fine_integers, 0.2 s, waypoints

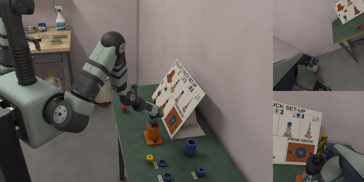R 508 -260 163, 52 22 -82, 39 -92 0, 58, tips 12 5 105, 20 75 105, 5 75 105, -9 34 53. L 304 421 372, 0 0 -100, -100 0 0, 81, tips 13 10 103, 18 -89 104, 3 -89 105, -11 -90 102. Base. Camera -333 -832 895, 67 54 -51, 63 -77 1
50774,-25987,16345,-28318,-5724,-8825,5756,1235,459,10451,1981,7466,10526,498,7484,10540,-878,3367,5343,30414,42060,37178,22173,-22198,16,8060,1259,1027,10332,1776,-8898,10428,334,-8947,10526,-1057,-9014,10208,0,0,0

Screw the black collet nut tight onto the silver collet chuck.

50860,-26066,16383,-26773,-9072,-8450,5700,1259,462,10453,1972,7547,10523,497,7433,10561,-880,3418,5517,30435,42015,37199,22191,-22210,9,8060,1259,1026,10332,1776,-8898,10428,334,-8947,10526,-1057,-9014,10208,-36,21,-8
